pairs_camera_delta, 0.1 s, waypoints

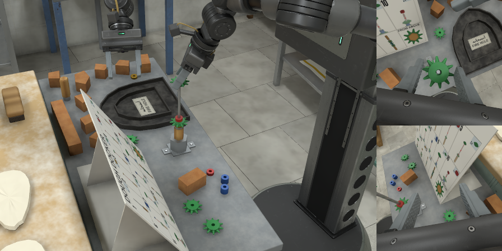R -175 -143 1360, 10 98 -20, -99 8 -12, 66. L -25 -127 1336, -48 63 62, 19 -61 77, 52. Base. Camera 985, 2 -78 -62

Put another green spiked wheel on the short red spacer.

R: position x=+0 y=+0 z=+0 | L: position x=-1 y=+23 z=+19 rotation rx=+0.0 ry=+0.2 rz=-0.3 grip=-11 | base forward=+0 left=+0 turn_left=+0.0
